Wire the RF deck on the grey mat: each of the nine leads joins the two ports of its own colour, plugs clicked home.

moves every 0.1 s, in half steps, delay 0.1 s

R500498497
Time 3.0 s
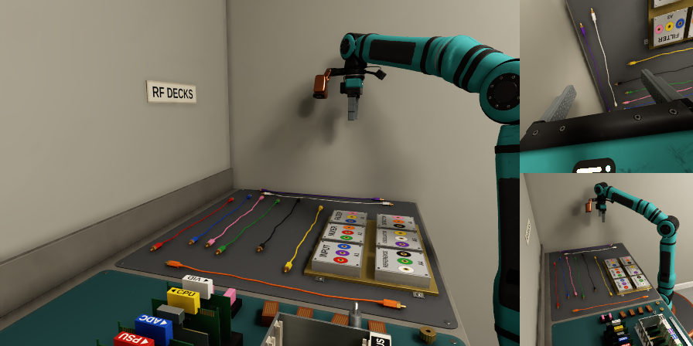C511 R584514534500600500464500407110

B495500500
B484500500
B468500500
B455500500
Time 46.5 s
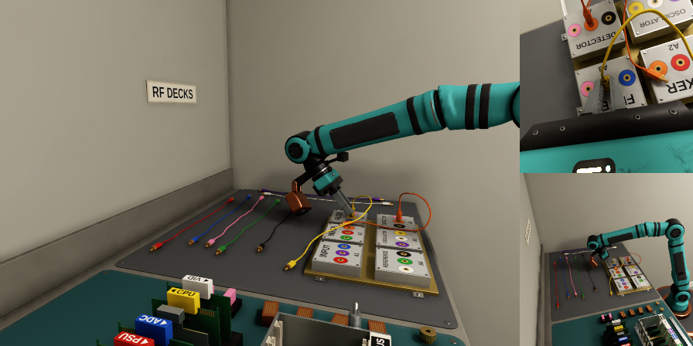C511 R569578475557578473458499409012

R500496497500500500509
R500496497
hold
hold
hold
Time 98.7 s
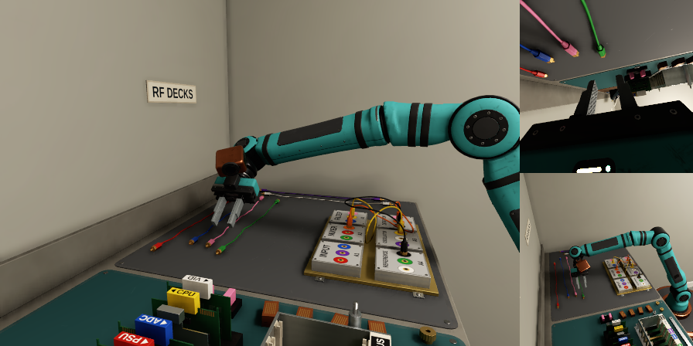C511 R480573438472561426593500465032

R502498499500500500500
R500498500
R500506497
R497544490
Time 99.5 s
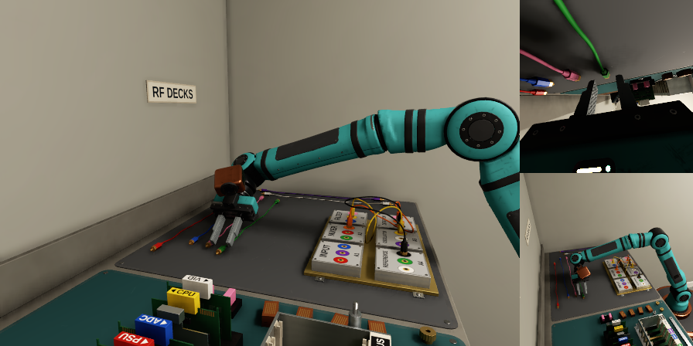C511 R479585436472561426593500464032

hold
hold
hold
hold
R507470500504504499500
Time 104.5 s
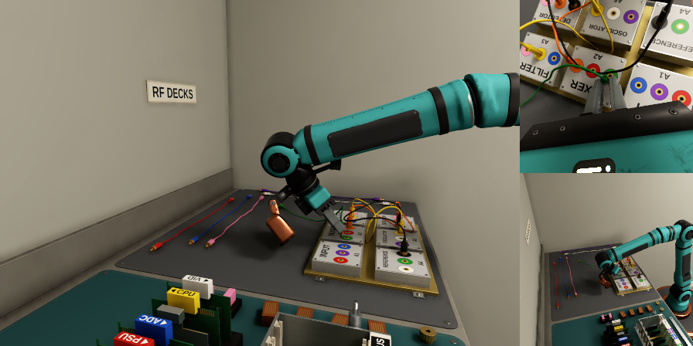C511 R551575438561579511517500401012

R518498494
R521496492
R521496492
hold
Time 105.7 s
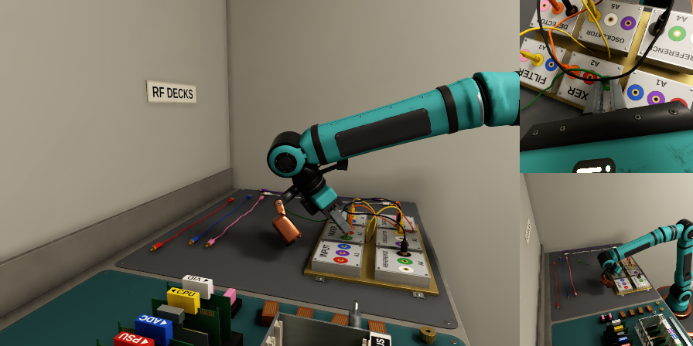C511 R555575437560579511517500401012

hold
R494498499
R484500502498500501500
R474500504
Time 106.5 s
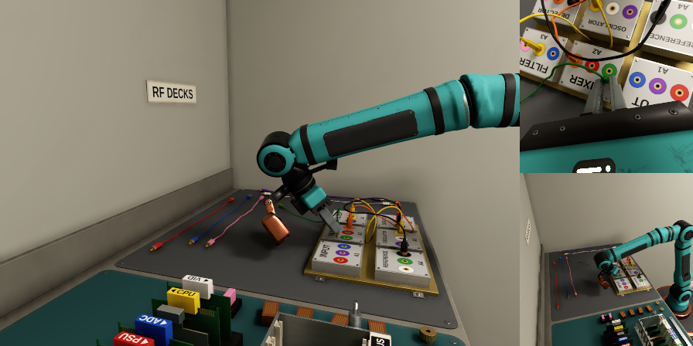C511 R549575438560579510517500401012

R525496494
R533496494
R531496495
R522496496
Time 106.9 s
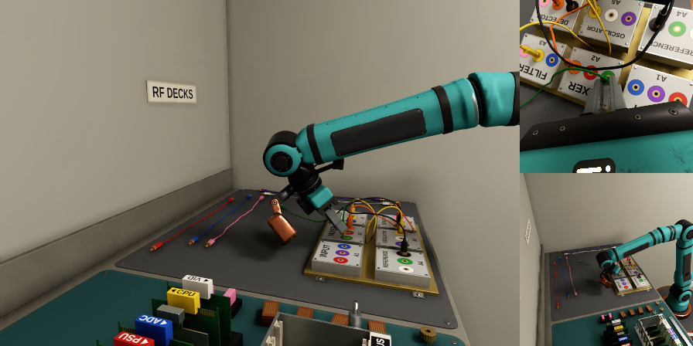C511 R553575437560579510517500401012

hold
hold
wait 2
R502500499
R502502499
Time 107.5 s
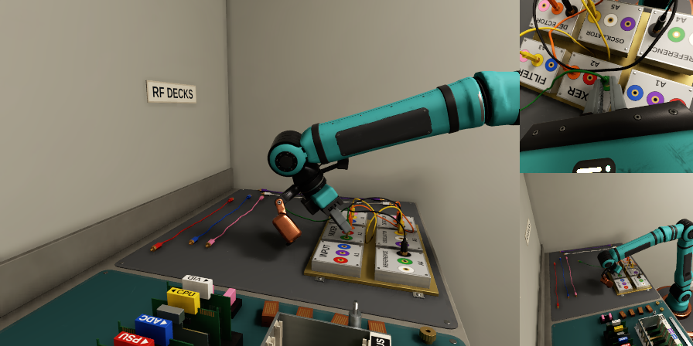C511 R555575437560579510517500401012

R503506500
R503508500
R504510499
R504508499500500500500
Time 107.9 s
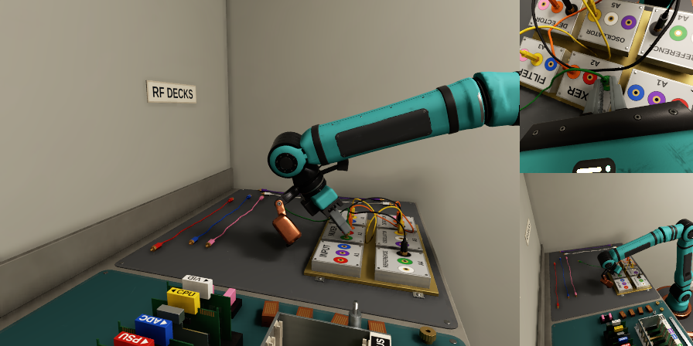C511 R555576437560579511517500402012

hold
hold
R506510498
R506514498
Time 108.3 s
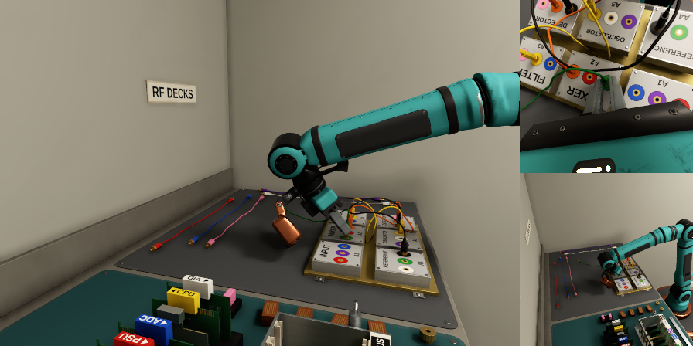C511 R555576437560579511517500402012

R507516500
R507520500
hold
hold
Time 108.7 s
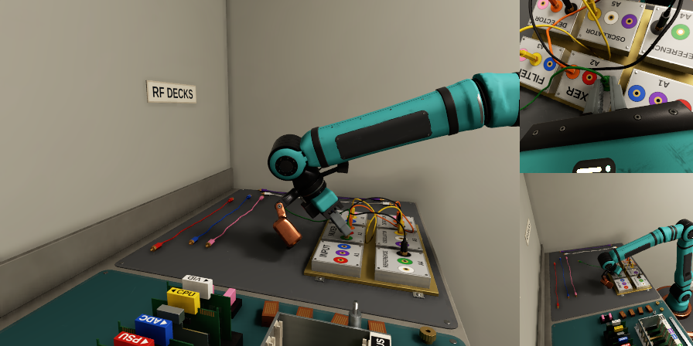C511 R555577437560579511517501402012

hold
hold
R506514498
R506516498
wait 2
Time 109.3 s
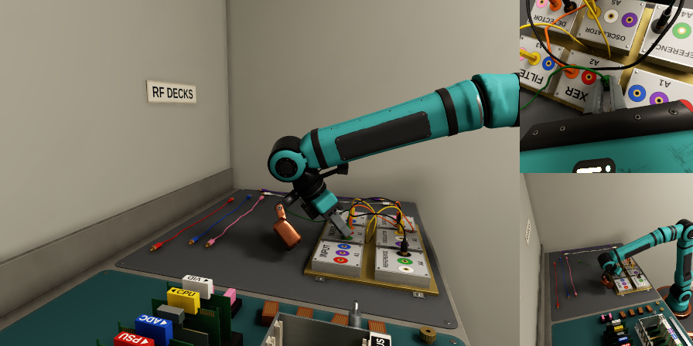C511 R555578437561579511518501402012

R506506498
R503496498
R503494498
hold
hold
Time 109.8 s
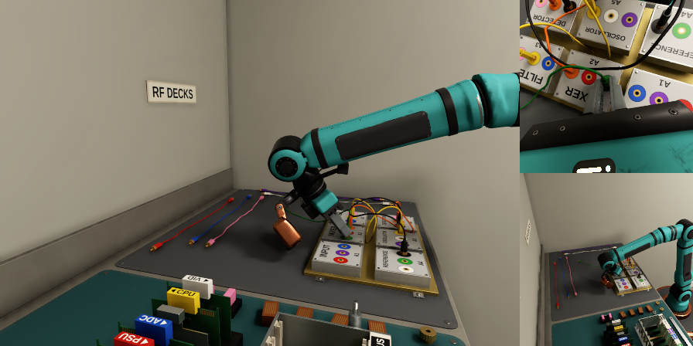C511 R555578437560579511517500402012

R503494498500500500510
R503494498500500500509
hold
hold
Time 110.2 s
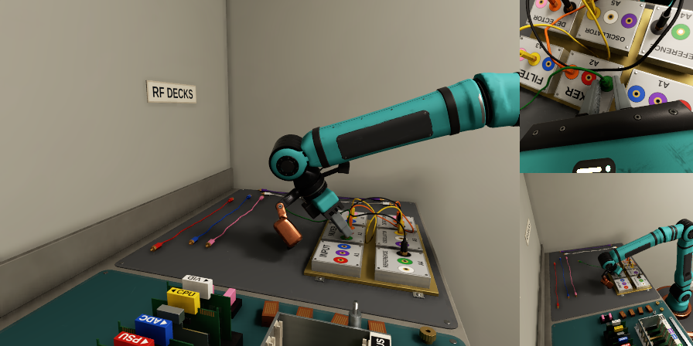C511 R555577437560579511518500402021

hold
hold
R485476496
R463456492
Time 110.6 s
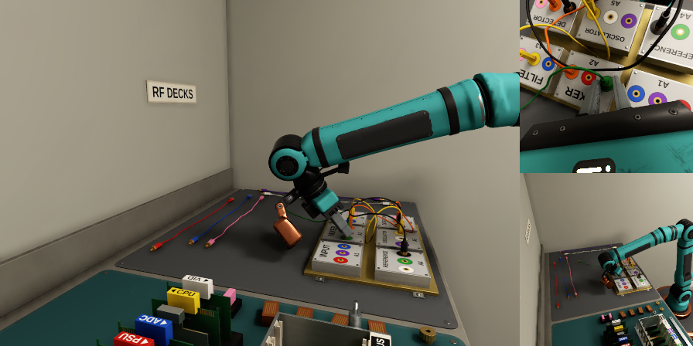C511 R555577437560579511518500402021

R436448487499500508500
R423450486496500518500
R437426488493500535500
R461402501491502549511
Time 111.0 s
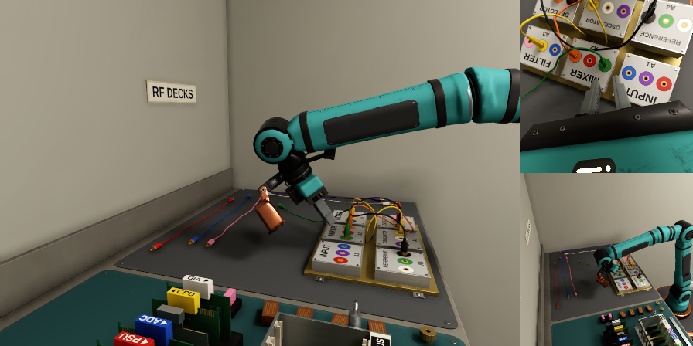C511 R543568435554584510518500402021

R479414542493514552500
R481452590495528548500
R475486619497538544500
R477494622499544543500
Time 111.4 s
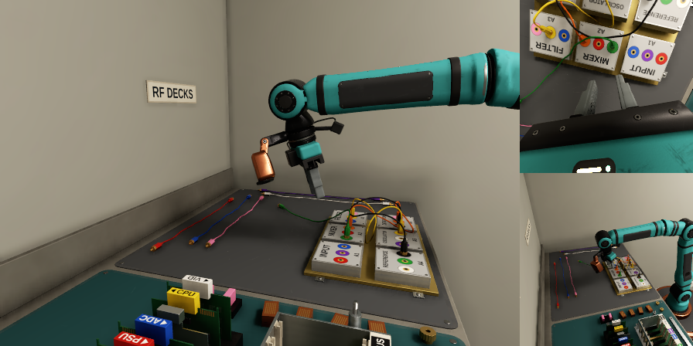C511 R538555444526596502506500400032

R482492612503544545500
R484494605507546544500
R484498598511546546500
R483500596514546544500
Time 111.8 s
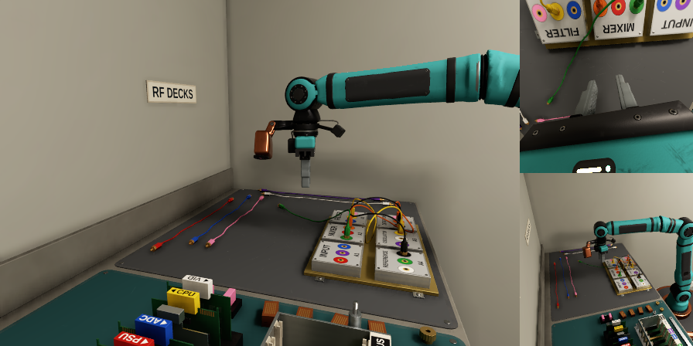C511 R534554465499600500477500403032

R483498596517544544500
R483496596520544542500
R484496595524546540500
R484498595525546539500
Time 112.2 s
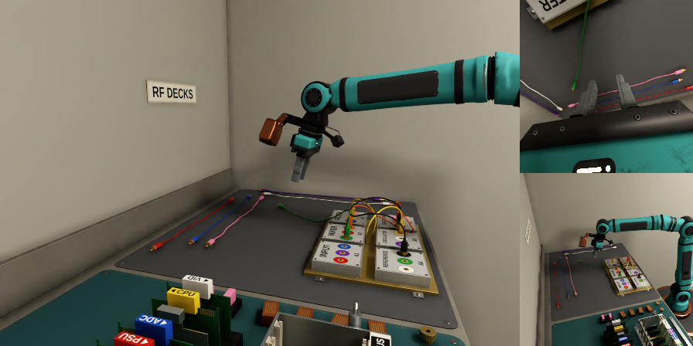C511 R530554483474595514450500413032

R483500593530546538500
R484502595533546535500
R484512595535546532500
R484526595535544529500
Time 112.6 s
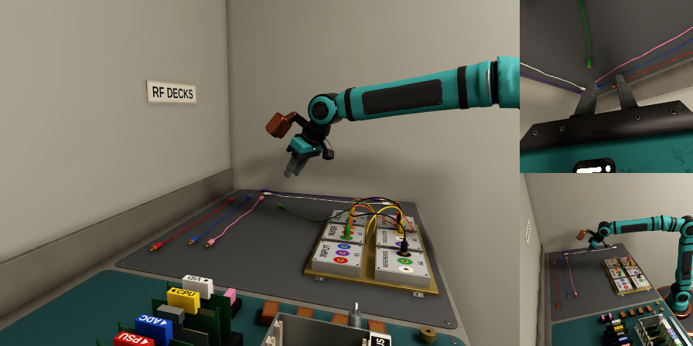C511 R527555504461581544424500435032

R484556588535540524500
R484578578532536521500
R489582557525526514500
R492570537519516509500
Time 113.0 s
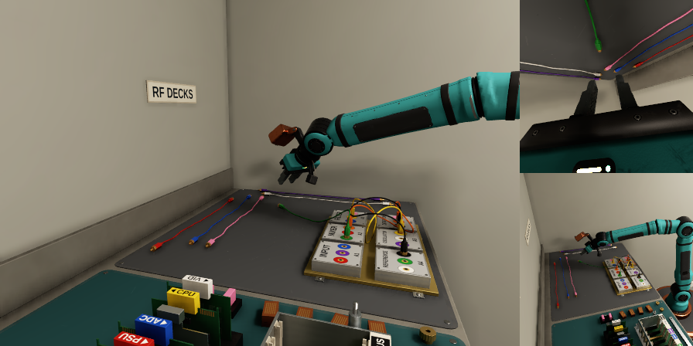C511 R524566518464566566412499453032

R498540518511508505500
R501518504
hold
R500498497
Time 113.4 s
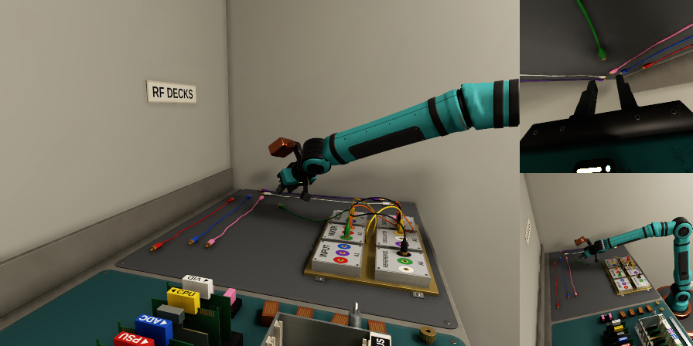C511 R524573522466561571410500457032

hold
hold
hold
R497544510
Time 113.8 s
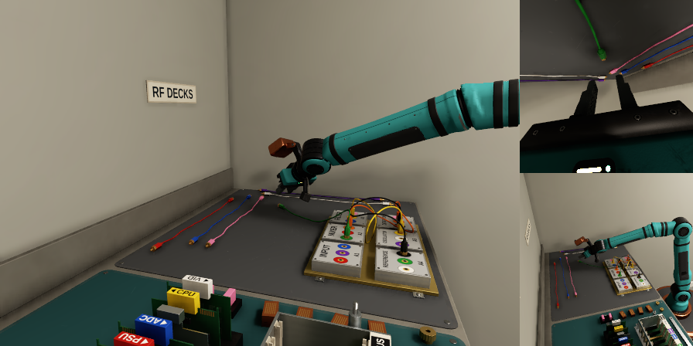C511 R524574522466561571410500457032

R491584519503502500500
R490584517
R495544506501500502468
hold
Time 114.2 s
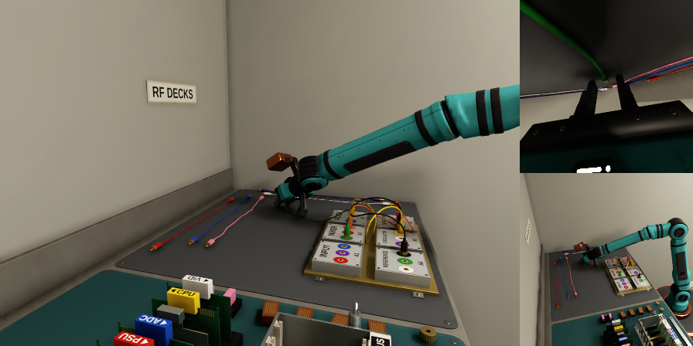C511 R522586525466560572409500458031

hold
R500498497
hold
hold
R503468493499494498500
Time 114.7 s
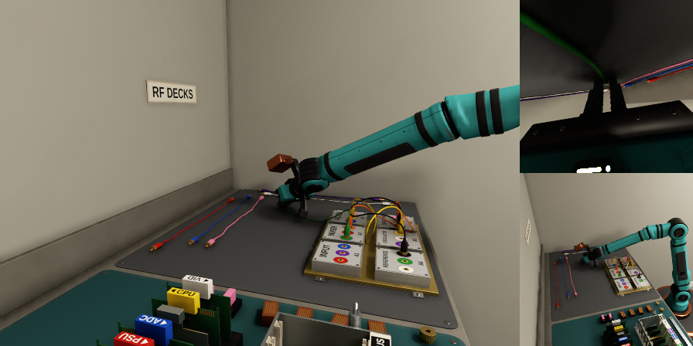C511 R522587525466560572409499457012

R505436487496486498500
R512406476494478495500
R515398467491470494500
R516398461490466493500
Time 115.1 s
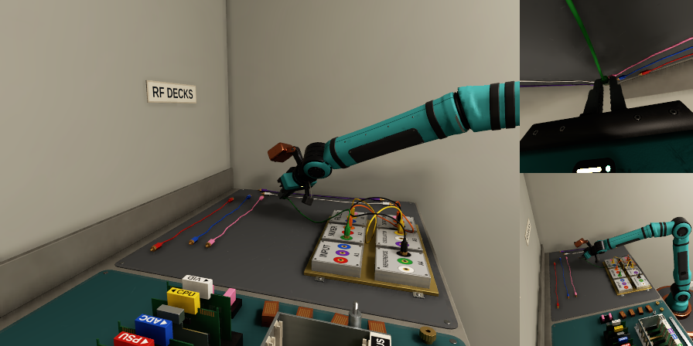C511 R523575522461563567414500449012

R518402457490460493500
R521406450489458491500
R525412443487452489500
R530418432487444485500
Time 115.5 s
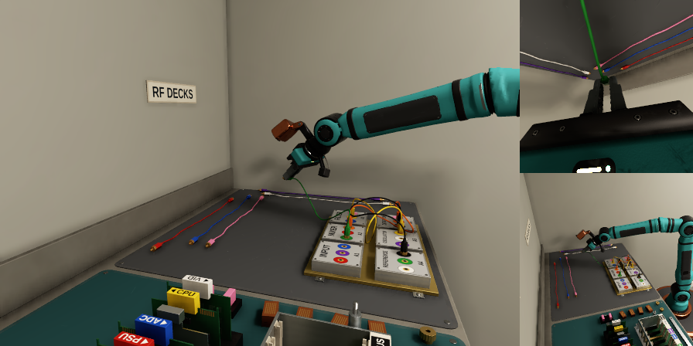C511 R527558514450570551429500429012

R532434421487436482500
R535456416489432481500
R537480414490432480500
R537492414492434479500
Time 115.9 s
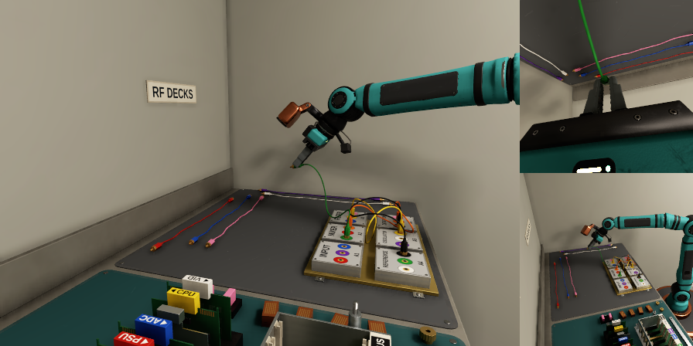C511 R533547500443579523463501407012

R539498413494434475500
R540500415497434475500
R540502415500434476500
R541502414501434474500
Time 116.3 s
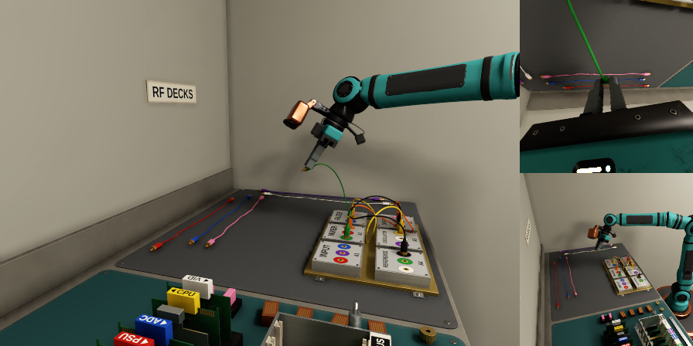C511 R539546484451587499505501400012

R541502414504434475500
R543500415507436475500
R541500416511436477500
R541500416514436478500
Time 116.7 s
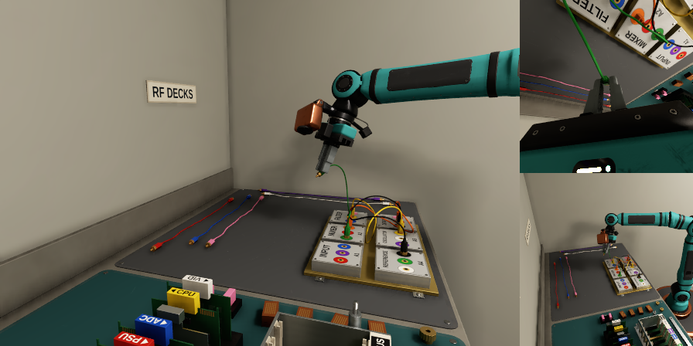C511 R547547468468593485545501411012

R540502415515434479500
R541502416516434481500
R542502418517436483500
R542500418520436483500
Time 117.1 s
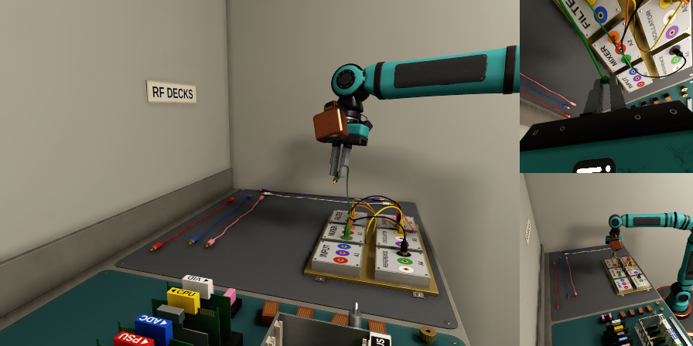C511 R554547451488598485581501442012

R541500416521436488500
R539498418522436489500
R539498418523436494500
R538498419522436496500
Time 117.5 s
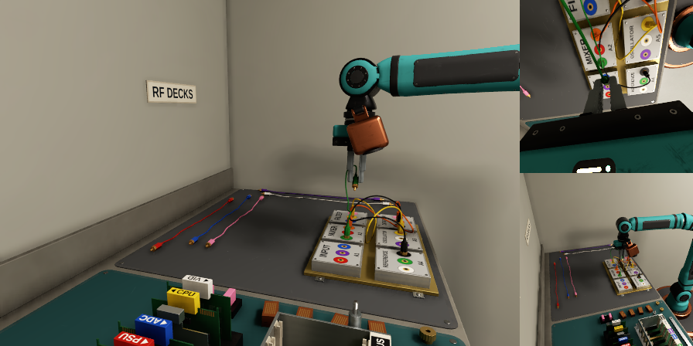C511 R561547438498600495597500475012

R539498418522436499500
R539498418523436501500
R539498418522436504500
R539500418522436506500
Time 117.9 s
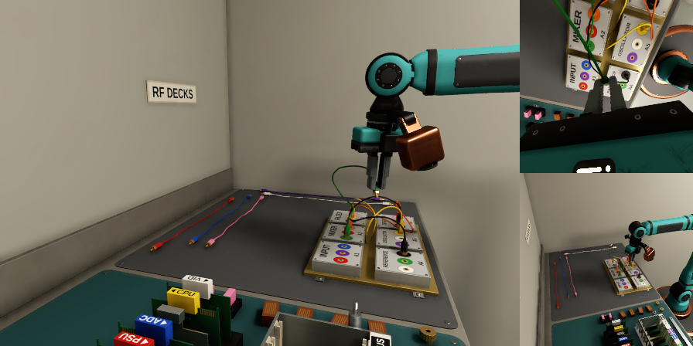C511 R567547422498599510598500517012

R540508415520436508500
R542524411520436510500
R541538414515442511500
R537548424513452511500
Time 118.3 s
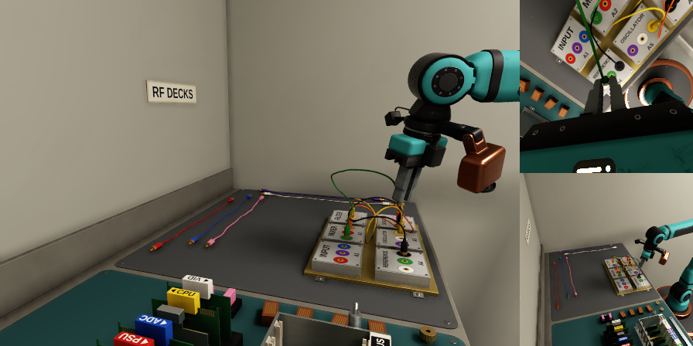C511 R576551404484596522580500560012

R525540445507468507500
R513524471502484503500
hold
hold
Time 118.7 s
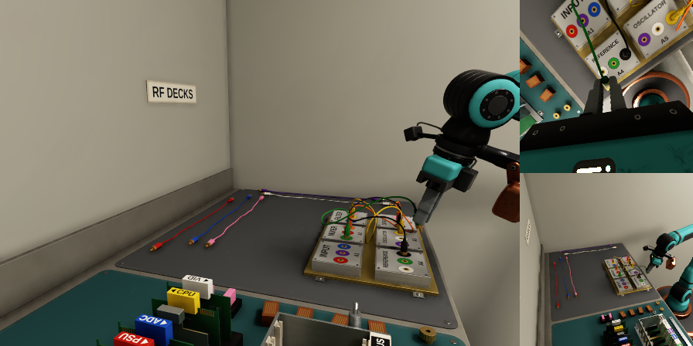C511 R579557397478595522571500571012

hold
hold
hold
R499500513512500513500
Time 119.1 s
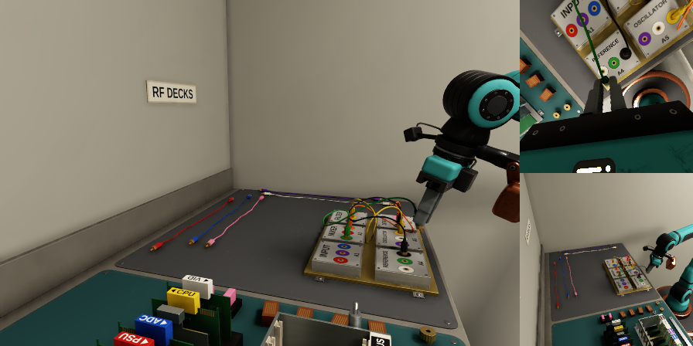C511 R579557397478595522571500571012

R497504527525500524500
R496512540535500534500
R496526542537500535500
R497552530526500526500
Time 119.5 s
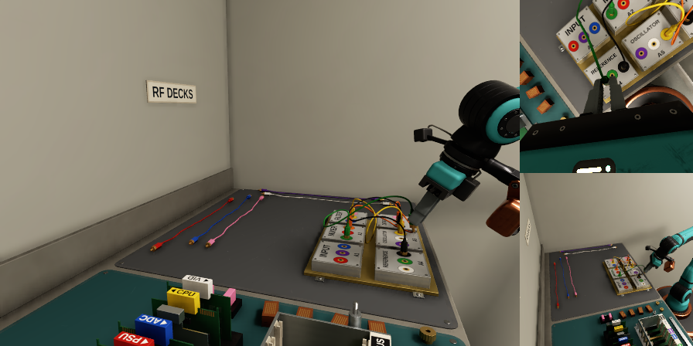C511 R578559403462584539571499570012

R499574513513498515500
R501574502504498505500
R502558499
R502538499
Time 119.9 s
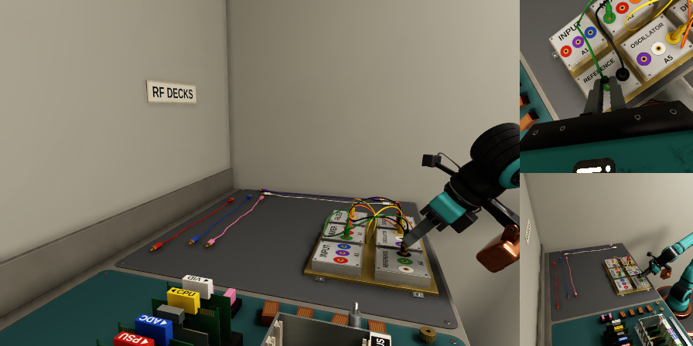C511 R578572405457579543570500571012

R500526500
R500520500
R498520501
R497522502
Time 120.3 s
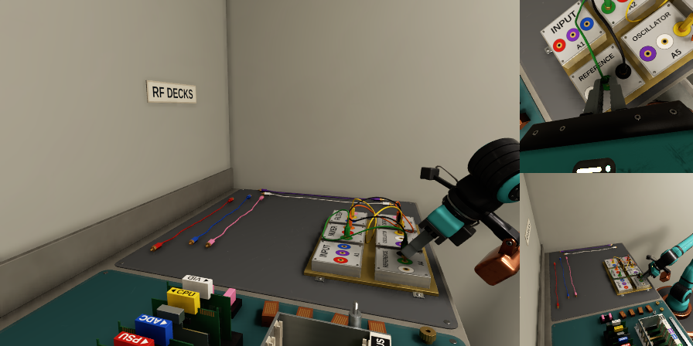C511 R577577405457579543570500571012

R498524504
R498520504
hold
hold
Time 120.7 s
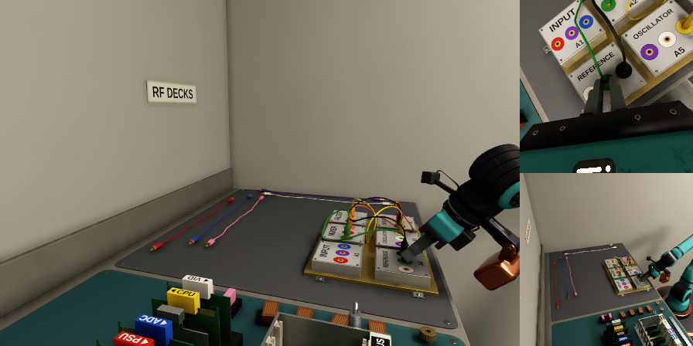C511 R577578405456578543570500571012

R498504501
R502496499
R502494499
hold
hold
